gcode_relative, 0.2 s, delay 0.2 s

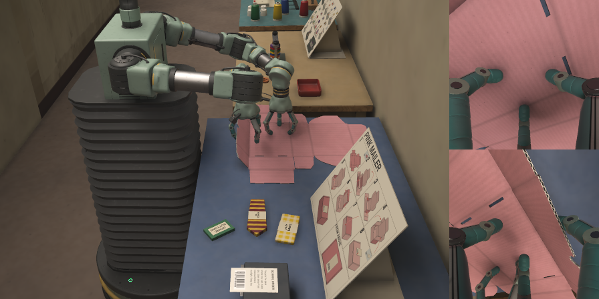R 410 -19 54, 14 -1 -99, -49 87 -8, 72, tips 0 -42 144, 42 25 145, -36 21 144. L 522 94 15, 0 -1 -100, -1 100 -1, 67, tips 0 42 144, 36 -21 144, -36 -21 144. Base. Camera 433 -1546 980, -7 84 -54, 100 6 -4

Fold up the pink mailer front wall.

T1 G91 G1 X12.3 Y0.1 Z-3.7 A0.1 B7.3 C0.0 S57.0
T1 M100 (index) -2.3 -1.5 -0.1
T2 G91 G1 X0.0 Y0.0 Z0.0 A0.0 B0.0 C0.0 S80.8
